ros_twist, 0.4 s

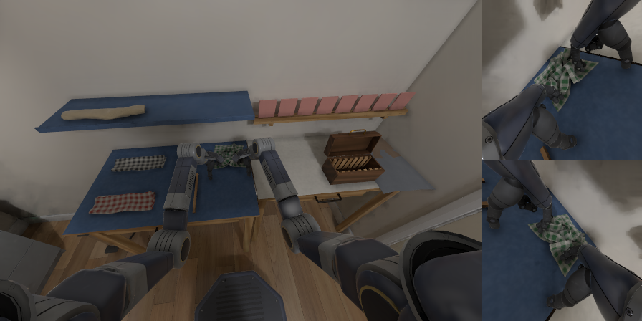R 604 -74 819, -10 1 -100, 92 37 -9, 79, tips 15 -1 125, 24 94 126, 6 93 125, -10 40 66, -21 39 60. L 601 71 819, -11 -2 -99, -92 37 9, 79, tips 15 0 124, 24 -94 125, 6 -94 125, -10 -40 66, -21 -39 59. Base. Head -6 49. Camera 110 -8 1443, 66 -7 -75, -10 -100 0

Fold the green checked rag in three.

right_twist: {linear: {x: -0.012, y: -0.001, z: -0.001}, angular: {x: 0.01, y: 0.01, z: -0.04}}
right_gripper: {position: 0.080}
right_thumb: {thumb_x: 0.000, thumb_y: 0.000, thumb_z: 0.000}
right_index: {index_x: 0.000, index_y: 0.000, index_z: 0.000}
right_middle: {middle_x: 0.000, middle_y: 0.003, middle_z: 0.002}
right_ring: {ring_x: 0.000, ring_y: 0.000, ring_z: 0.000}
right_little: {little_x: 0.000, little_y: 0.000, little_z: 0.000}
left_twist: {linear: {x: -0.009, y: 0.006, z: 0.001}, angular: {x: 0.00, y: 0.00, z: 0.04}}
left_gripper: {position: 0.080}
left_thumb: {thumb_x: 0.000, thumb_y: 0.000, thumb_z: 0.000}
left_index: {index_x: 0.000, index_y: 0.000, index_z: 0.000}
left_middle: {middle_x: 0.000, middle_y: -0.002, middle_z: 0.002}
left_ring: {ring_x: 0.000, ring_y: 0.000, ring_z: 0.000}
left_little: {little_x: 0.000, little_y: 0.000, little_z: 0.000}
cmd_vel: {linear: {x: 0.000, y: 0.000}, angular: {z: 0.000}}
head: {pan: 0.00, tilt: 0.00}
